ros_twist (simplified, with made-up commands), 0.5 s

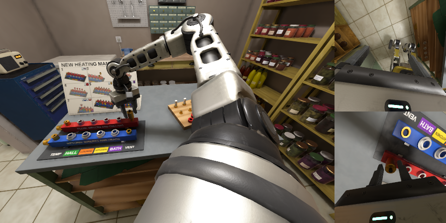R 431 -358 89, -2 1 -100, 29 96 0, 39. L 305 264 318, 0 0 -100, 0 -100 0, 110. Base. Head -62 38. Camera 81 -76 426, 37 -69 -62, -88 -47 0

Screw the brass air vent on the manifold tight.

right_twist: {linear: {x: 0.001, y: 0.000, z: -0.004}, angular: {x: -0.01, y: -0.04, z: 0.18}}
right_gripper: {position: 0.022}
left_twist: {linear: {x: 0.000, y: 0.000, z: 0.000}, angular: {x: 0.00, y: 0.00, z: 0.00}}
left_gripper: {position: 0.110}
cmd_vel: {linear: {x: 0.000, y: 0.000}, angular: {z: 0.000}}
head: {pan: 0.00, tilt: 0.00}
